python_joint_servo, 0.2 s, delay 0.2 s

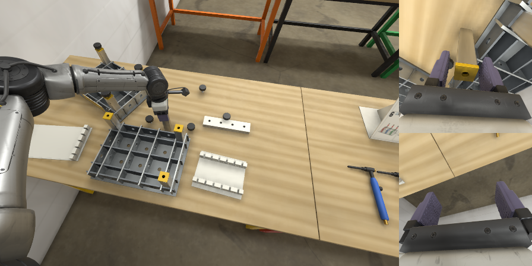R joints -33 127 15 102 119 -63 20, 480 -450 310, 0 0 -100, 0 -100 0, 94. L joints 93 48 -117 88 93 -65 -22, 561 332 124, 0 0 -100, -88 -48 0, 52. Torso joints 377. Base. Head 23 60. Camera 221 26 709, 46 19 -87, 39 -92 0
right.servo_j([-0.569, 2.223, 0.256, 1.773, 2.072, -1.107, 0.353])
right.gripper.move(0.094)
left.servo_j([1.622, 0.834, -2.050, 1.534, 1.628, -1.134, -0.389])
left.gripper.move(0.052)
torso.move(0.377)
base.move(0.000, 0.000, 0.000)
head.move(0.401, 1.051)

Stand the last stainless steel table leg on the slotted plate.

left.servo_j([1.597, 0.828, -2.050, 1.520, 1.615, -1.114, -0.390])
